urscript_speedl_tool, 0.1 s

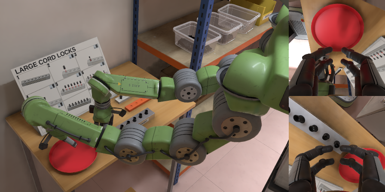R -125 890 836, 0 100 0, -15 0 -99, 14, tips 18 -16 131, 18 15 130, -18 14 130, -18 -14 130. L -238 839 754, 24 89 39, -85 0 52, 21, tips 18 19 146, 18 -19 146, -18 -18 146, -18 19 147. Base. Camera 943, 3 64 77, 100 -4 0

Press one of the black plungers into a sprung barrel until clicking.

speedl(in_tool([0.001, 0.001, -0.045, 0.00, 0.00, 0.00]), a=5) # right
rq_move(226) # right
set_thumb([0.000, 0.000, 0.000]) # right
set_index([0.000, 0.000, 0.000]) # right
set_middle([0.000, 0.000, 0.000]) # right
set_ring([0.000, 0.000, 0.000]) # right
speedl(in_tool([0.000, 0.000, 0.000, 0.00, 0.00, 0.00]), a=5) # left
rq_move(211) # left
set_thumb([0.000, 0.000, 0.000]) # left
set_index([0.000, 0.000, 0.000]) # left
set_middle([0.000, 0.000, 0.000]) # left
set_ring([0.000, 0.000, 0.000]) # left
set_base([0.000, 0.000, 0.00])
